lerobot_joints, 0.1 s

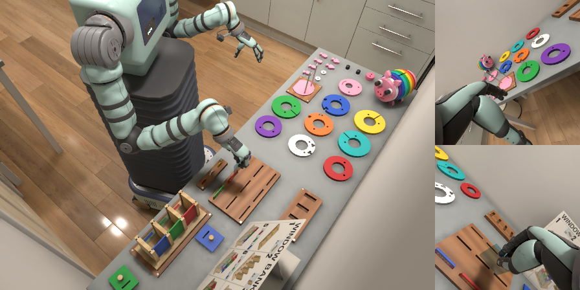R joints 8 16 -6 119 31 -109 69, 431 -278 142, 2 0 -100, 92 -39 2, 0, tips 13 32 104, 18 45 105, 4 44 105. L joints -8 6 -8 135 33 -106 41, 342 216 139, 0 0 -100, -100 0 0, 81, tips 13 10 103, 18 -89 104, 3 -90 105. Torso joints 341. Base. Camera 535 -814 1023, -18 54 -82, 96 28 -3
{"right_j1.pos": 7.5, "right_j2.pos": 15.8, "right_j3.pos": -5.7, "right_j4.pos": 118.7, "right_j5.pos": 31.0, "right_j6.pos": -108.9, "right_j7.pos": 68.6, "right_grip.pos": 0, "right_thumb_x.pos": 13.2, "right_thumb_y.pos": 32.1, "right_thumb_z.pos": 104.2, "right_index_x.pos": 18.2, "right_index_y.pos": 44.6, "right_index_z.pos": 105.2, "right_middle_x.pos": 3.7, "right_middle_y.pos": 44.1, "right_middle_z.pos": 105.2, "left_j1.pos": -8.2, "left_j2.pos": 5.7, "left_j3.pos": -7.5, "left_j4.pos": 134.8, "left_j5.pos": 33.4, "left_j6.pos": -105.7, "left_j7.pos": 41.0, "left_grip.pos": 100, "left_thumb_x.pos": 12.7, "left_thumb_y.pos": 10.3, "left_thumb_z.pos": 103.3, "left_index_x.pos": 17.8, "left_index_y.pos": -89.0, "left_index_z.pos": 104.3, "left_middle_x.pos": 3.4, "left_middle_y.pos": -89.5, "left_middle_z.pos": 105.2, "t1.pos": 341.2, "forward.pos": 0.0, "left.pos": 0.0, "turn_left.pos": 0.0}

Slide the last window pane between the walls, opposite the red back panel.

{"right_j1.pos": 1.7, "right_j2.pos": 18.0, "right_j3.pos": -0.2, "right_j4.pos": 126.1, "right_j5.pos": 36.3, "right_j6.pos": -111.1, "right_j7.pos": 66.0, "right_grip.pos": 0, "right_thumb_x.pos": 13.8, "right_thumb_y.pos": 41.4, "right_thumb_z.pos": 100.7, "right_index_x.pos": 17.5, "right_index_y.pos": 38.8, "right_index_z.pos": 103.0, "right_middle_x.pos": 3.6, "right_middle_y.pos": 40.4, "right_middle_z.pos": 103.3, "left_j1.pos": -8.2, "left_j2.pos": 5.7, "left_j3.pos": -7.6, "left_j4.pos": 134.7, "left_j5.pos": 33.4, "left_j6.pos": -105.7, "left_j7.pos": 41.0, "left_grip.pos": 100, "left_thumb_x.pos": 12.7, "left_thumb_y.pos": 10.3, "left_thumb_z.pos": 103.3, "left_index_x.pos": 17.8, "left_index_y.pos": -89.0, "left_index_z.pos": 104.3, "left_middle_x.pos": 3.4, "left_middle_y.pos": -89.5, "left_middle_z.pos": 105.2, "t1.pos": 341.1, "forward.pos": 0.0, "left.pos": 0.0, "turn_left.pos": 0.0}
